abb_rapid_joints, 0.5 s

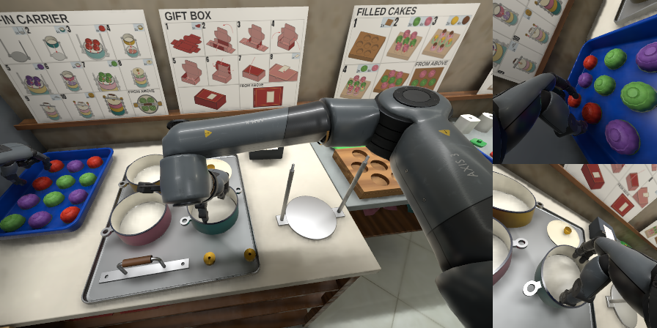R joints 90 36 -79 107 -121 95 -71, 466 39 70, 0 0 -100, 94 -34 0, 76, tips 17 0 123, 28 93 125, 6 93 125, -13 40 67. L joints 30 71 -20 70 83 -51 -39, 651 578 56, 19 23 -95, -89 45 -7, 32, tips 17 -13 123, 27 -79 125, 6 -44 75, -13 -41 67. Torso joints 573. Base. Head -7 43. Camera 132 -10 513, 72 -9 -69, -12 -99 0
T_ROB_R: MoveAbsJ [89.9,35.6,-79.3,106.5,-121.4,95.1,-71.2], vmax, fine, tool0;
T_ROB_R: g_MoveTo 76.2;
T_ROB_R: Set_thumb [17.0,0.1,123.2];
T_ROB_R: Set_index [27.8,93.0,124.8];
T_ROB_R: Set_middle [5.6,92.6,124.6];
T_ROB_R: Set_ring [-13.1,40.4,66.8];
T_ROB_L: MoveAbsJ [30.1,71.3,-19.8,70.2,82.9,-51.3,-39.1], vmax, fine, tool0;
T_ROB_L: g_MoveTo 32.3;
T_ROB_L: Set_thumb [17.0,-12.7,123.4];
T_ROB_L: Set_index [26.5,-79.5,124.8];
T_ROB_L: Set_middle [5.6,-43.6,75.4];
T_ROB_L: Set_ring [-13.2,-40.8,66.7];
Set_torso [573.1];
Set_base [0.0,0.0,0.0];
Set_head [-7.0,43.5];

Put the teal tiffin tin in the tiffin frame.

T_ROB_R: MoveAbsJ [86.6,33.7,-81.4,105.6,-125.5,93.6,-69.7], vmax, fine, tool0;
T_ROB_R: g_MoveTo 76.3;
T_ROB_R: Set_thumb [17.1,-0.8,123.5];
T_ROB_R: Set_index [27.9,92.5,124.6];
T_ROB_R: Set_ring [-13.1,40.4,67.1];
T_ROB_L: MoveAbsJ [30.1,71.1,-19.8,70.0,82.9,-51.2,-39.2], vmax, fine, tool0;
T_ROB_L: g_MoveTo 32.6;
T_ROB_L: Set_thumb [17.1,-12.6,123.4];
T_ROB_L: Set_index [26.4,-80.1,124.9];
T_ROB_L: Set_middle [5.6,-43.4,75.4];
T_ROB_L: Set_ring [-13.0,-40.3,66.2];
Set_torso [574.6];
